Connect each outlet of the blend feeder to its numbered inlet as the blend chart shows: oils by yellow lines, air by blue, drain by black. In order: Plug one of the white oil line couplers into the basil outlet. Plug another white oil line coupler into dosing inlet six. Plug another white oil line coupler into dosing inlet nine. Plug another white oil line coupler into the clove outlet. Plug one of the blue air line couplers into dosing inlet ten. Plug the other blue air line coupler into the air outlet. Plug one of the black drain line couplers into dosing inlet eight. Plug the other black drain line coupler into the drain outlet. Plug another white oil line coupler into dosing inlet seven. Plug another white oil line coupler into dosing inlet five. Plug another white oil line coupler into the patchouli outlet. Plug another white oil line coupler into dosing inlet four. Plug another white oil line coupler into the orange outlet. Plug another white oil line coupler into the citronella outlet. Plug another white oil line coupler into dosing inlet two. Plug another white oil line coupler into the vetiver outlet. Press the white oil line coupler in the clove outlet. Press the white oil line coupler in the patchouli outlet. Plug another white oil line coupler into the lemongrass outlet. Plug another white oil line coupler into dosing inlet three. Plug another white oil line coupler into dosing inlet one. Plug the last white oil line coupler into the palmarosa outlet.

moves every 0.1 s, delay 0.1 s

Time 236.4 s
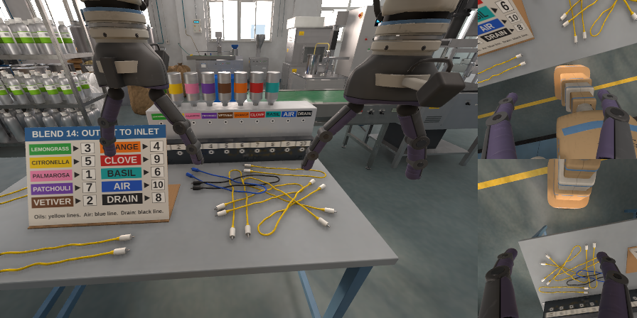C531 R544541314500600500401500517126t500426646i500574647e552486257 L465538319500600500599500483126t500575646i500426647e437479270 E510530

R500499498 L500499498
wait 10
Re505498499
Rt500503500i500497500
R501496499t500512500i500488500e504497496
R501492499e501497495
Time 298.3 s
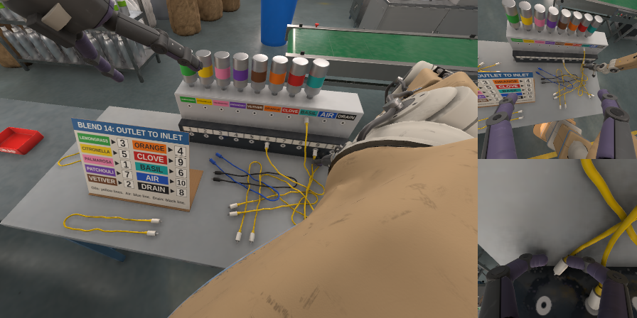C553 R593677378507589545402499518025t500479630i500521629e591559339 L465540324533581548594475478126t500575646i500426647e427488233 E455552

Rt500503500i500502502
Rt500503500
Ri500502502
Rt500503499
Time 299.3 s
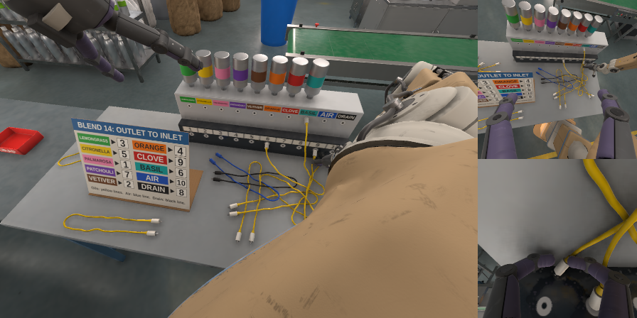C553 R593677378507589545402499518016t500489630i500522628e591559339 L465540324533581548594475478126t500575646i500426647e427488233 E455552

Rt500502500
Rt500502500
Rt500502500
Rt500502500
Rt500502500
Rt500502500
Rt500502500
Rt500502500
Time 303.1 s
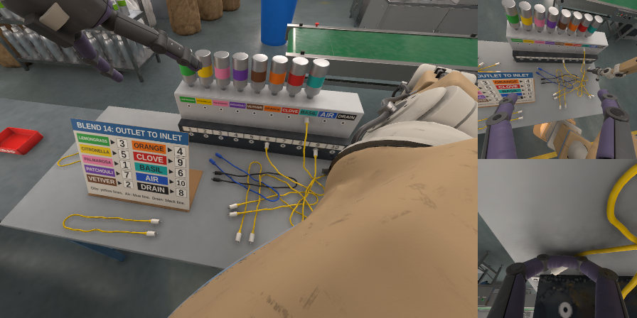C553 R600678366508589545402500519000t500501628i500511629e593558336 L465540324533581548594475478126t500575646i500426647e427488232 E455552

hold
hold
hold
hold
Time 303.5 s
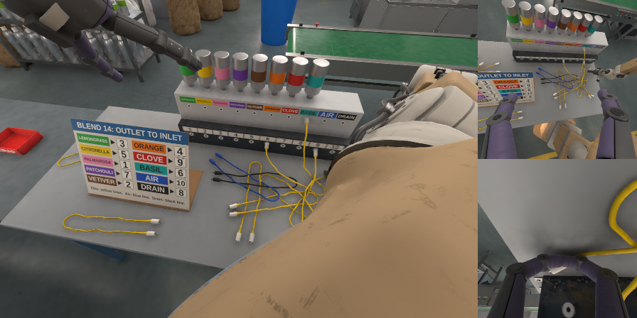C553 R600678365508589545402500519000t500501628i500511629e593558336 L465540324533581548594475478126t500575646i500426647e427488232 E455552

hold
R500491499
R500482499499500500500
R497471503497500500500t500507492i500481488
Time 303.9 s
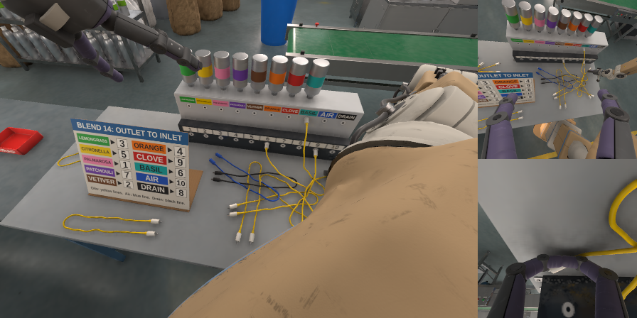C553 R600677365509589545402500519000t500501628i500511629e594557335 L465540324533582548594475478126t500575646i500426647e427488232 E455552

R492463508496499501500t500491499i500496497
R484464515494499501500t500481501i500508501
R477470521493499501500t500481503i500511502
R472479526494499501500t500485503
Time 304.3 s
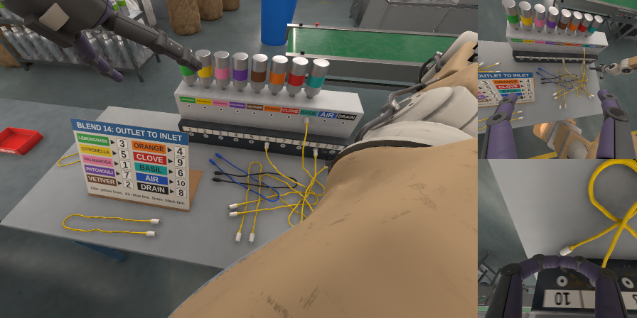C553 R597664368508591540402500518000t500493628i500510628e598543334 L465540324533581548594475478126t500575646i500426647e426488232 E455552

R470487528494499501500t500493501
R468498528494500501500
R471505526494500501500
R481505516
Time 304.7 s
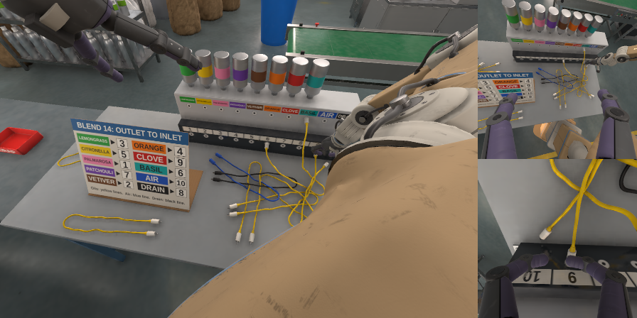C553 R585659380506595532401500517025t500479630i500520630e597542336 L465540324533582548594475478126t500575646i500426647e427488232 E455552

hold
R499498499500500500500
hold
hold
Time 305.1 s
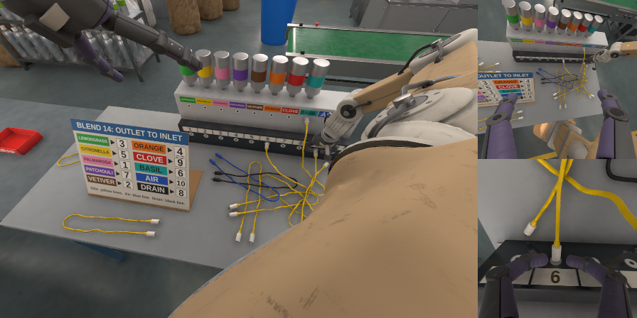C553 R580661384505596528401500517025t500478630i500521630e594546338 L465540323533582548594475478126t500575646i500426647e427488231 E455552

R501504499
R501510499
R501512499
R501511500
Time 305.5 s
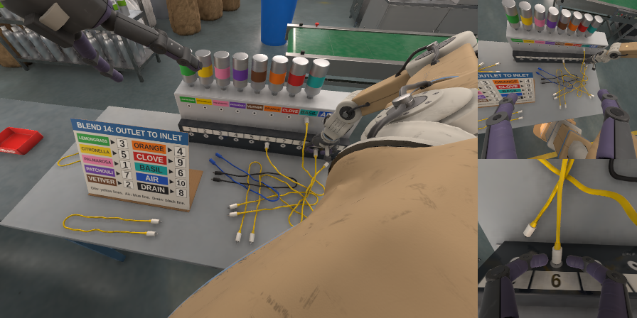C553 R580663384505596528401500517025t500478630i500521630e593548339 L465540324533581548594475478126t500575646i500426647e427488232 E455552

R500506499
R500501499501500500500
hold
Rt500507500i500496501
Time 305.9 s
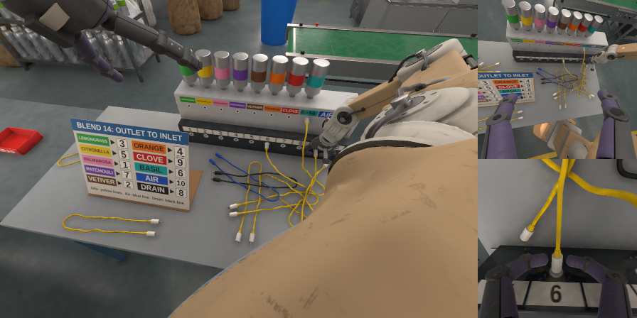C553 R580667384505596529401500517025t500478630i500521630e591550339 L465540323533582548594475478126t500575646i500426647e427488232 E455552

hold
Ri500495500
Rt500503500i500495500
Rt500497500i500495500
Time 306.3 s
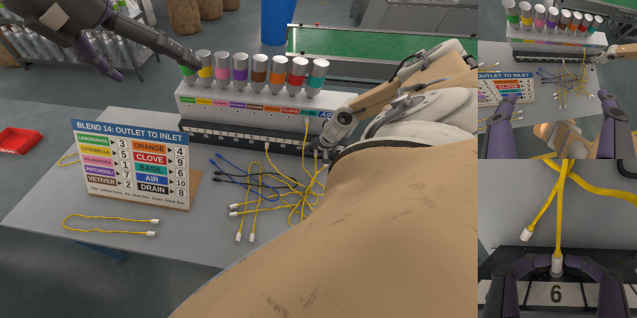C553 R580667384505596529401500517016t500484631i500517631e592550339 L465540324533581548594475478126t500575646i500426647e427488232 E455552

Ri500495500
Rt500502498i500495497
Rt500512493i500484489
Rt500518488i500476481
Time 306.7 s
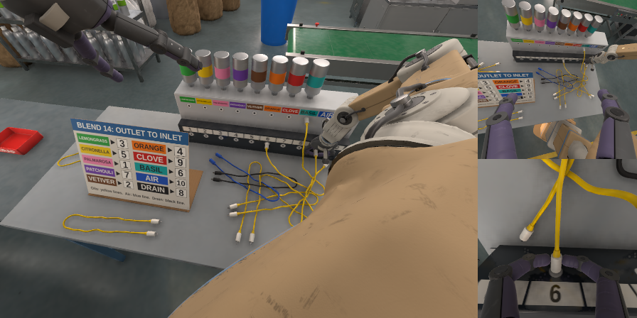C553 R580666384505596529401500517014t500482630i500513631e592550339 L465540324533581548594475478126t500575646i500426647e427488232 E455552

Rt500518488i500474480
Rt500518489i500474481
hold
hold
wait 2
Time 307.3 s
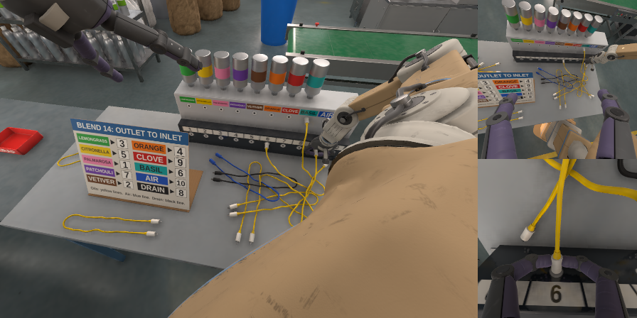C553 R580667384505596529401500517009t500486629i500512629e591550339 L465540323533582548594475478126t500575646i500426647e427488232 E455552

hold
R499497498
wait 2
R499497498
R499497497498500500500
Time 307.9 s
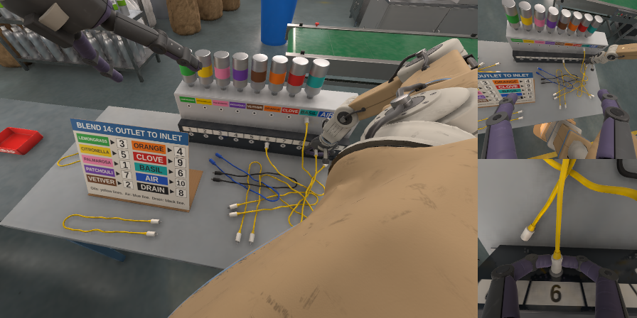C553 R580666384505596529401500517009t500486629i500512629e591550339 L465540323533582548594475478126t500575646i500426647e426488231 E455552

R499496496495500501500
R499497499
R500498501
R500497504500500500500
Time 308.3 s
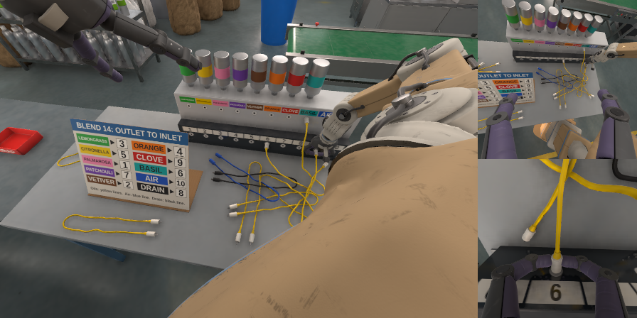C553 R580666384504597524401500517009t500486629i500512629e591550339 L465540323533582548594475478126t500575646i500426647e426488231 E455552

R501497506
R501497508
R501498509
R501497508
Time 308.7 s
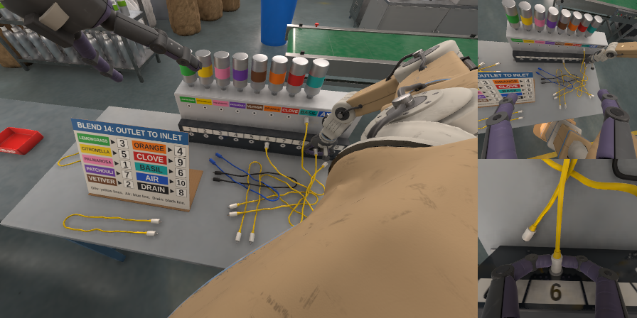C553 R580666386504597523401500517009t500486629i500511629e590551341 L465540324533581548594475478126t500575646i500426647e427488232 E455552

hold
R500497502
R499497498
R499497498
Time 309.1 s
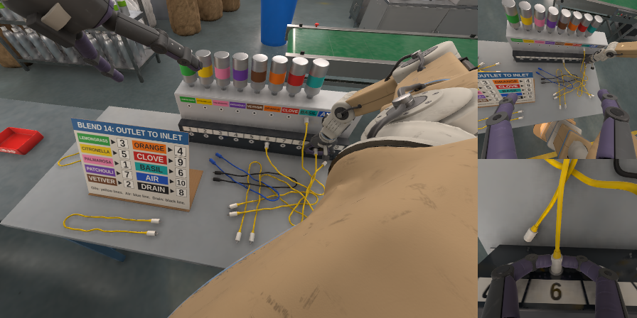C553 R580666386504597524401500517009t500486629i500511629e590552341 L465540324533581548594475478126t500575646i500426647e427488233 E455552

hold
hold
R499497498
R499497497
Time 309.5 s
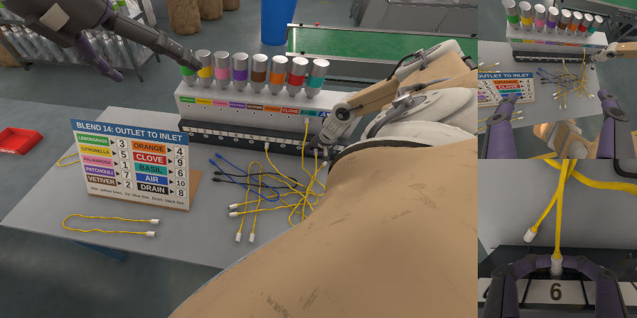C553 R580666385504597524401500517009t500486629i500511629e591551340 L465540324533582548594475478126t500575646i500426647e426488232 E455552

hold
R499497499
R500497501
R501498504500500500500
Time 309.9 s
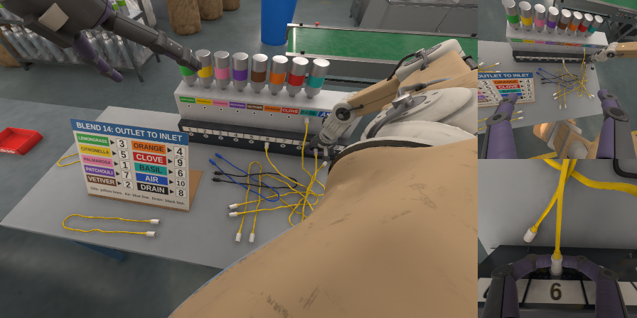C553 R580666385504597524401500517009t500486629i500511629e591551339 L465540323533582548594475478126t500575646i500426647e426488231 E455552

R501497506
R501497508
R501497509
R502497509
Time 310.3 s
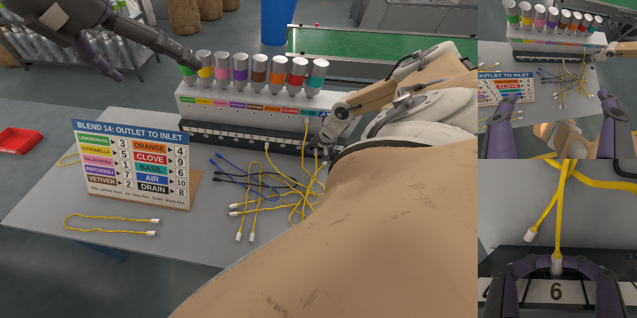C553 R581666386504597523401500517009t500486629i500512629e590552341 L465540324533581548594475478126t500575646i500426647e427488233 E455552

hold
R501497505
R500497501
R500497501
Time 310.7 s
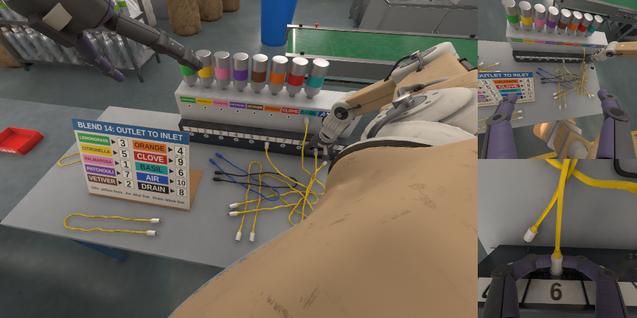C553 R581666387504597523401500517009t500486629i500511629e590552341 L465540324533581548594475478126t500575646i500426647e427488233 E455552

R500497501
hold
hold
hold
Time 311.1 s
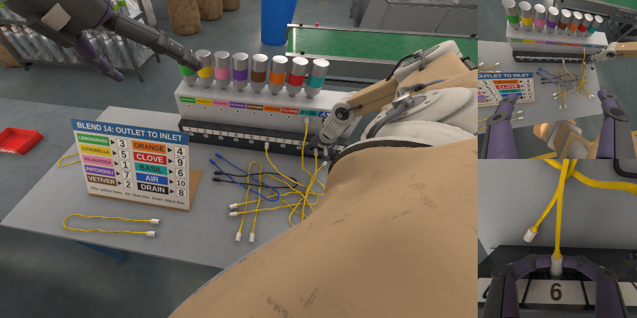C553 R580666386504597524401500517009t500486629i500511629e590551340 L465540324533581548594475478126t500575646i500426647e427488232 E455552

R500497500
hold
R500497502
R501497504
R501497507500501500500
R502497509
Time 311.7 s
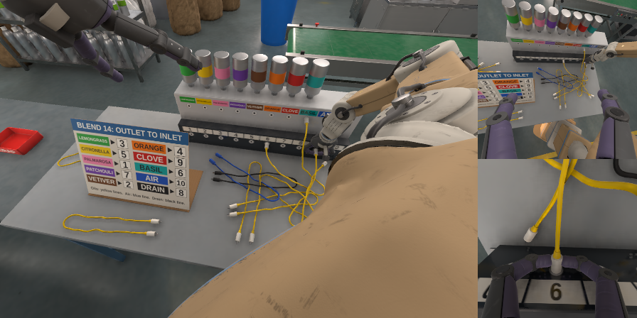C553 R580666386504597523401500517009t500486629i500511629e590551340 L465540324533581548594475478126t500575646i500426647e427488232 E455552

R502497511
R502497512
R502497512
hold
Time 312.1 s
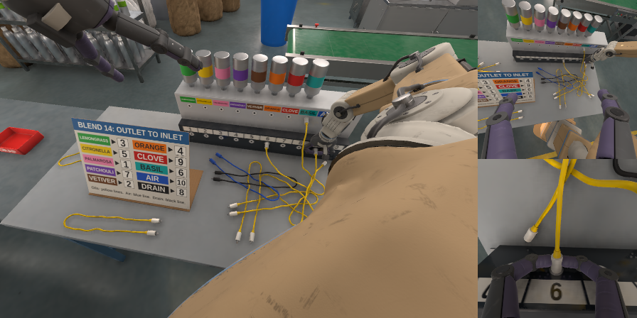C553 R581666387504597522402500517008t500486629i500511628e590553342 L465540324533581548594475478126t500575646i500426647e427488234 E455552

R502496508
R501496504502500500500
R501497504
R501497504
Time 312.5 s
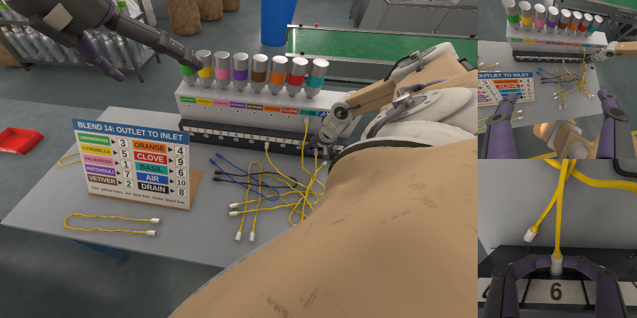C553 R581666387504597523402500517008t500486629i500511628e590552341 L465540324533581548594475478126t500575646i500426647e427488233 E455552

R500496504501501500500
hold
hold
hold
